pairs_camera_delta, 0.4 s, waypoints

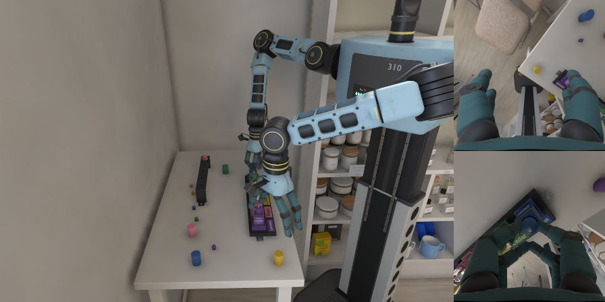R 125 64 1286, 4 89 46, 64 -38 67, 14, tips 19 -14 129, 19 16 130, -19 4 126, -19 -5 126. L 119 160 766, 4 89 46, -59 -35 73, 112, tips 19 66 131, 19 -66 131, -19 -66 131, -19 66 131. Base. Camera 741, -4 -89 -46

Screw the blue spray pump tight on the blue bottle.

R: position x=-18 y=+3 z=-5 rotation rx=+2.7 ry=+55.7 rz=+28.5 grip=-14 thumb thumb_x=+0 thumb_y=+31 thumb_z=-20 index index_x=+0 index_y=-46 index_z=-38 middle middle_x=+0 middle_y=-33 middle_z=-29 ring ring_x=+0 ring_y=+34 ring_z=-29 | L: position x=+0 y=+0 z=+0 rotation rx=+0.1 ry=+0.0 rz=+0.0 | base forward=+0 left=+0 turn_left=+0.0
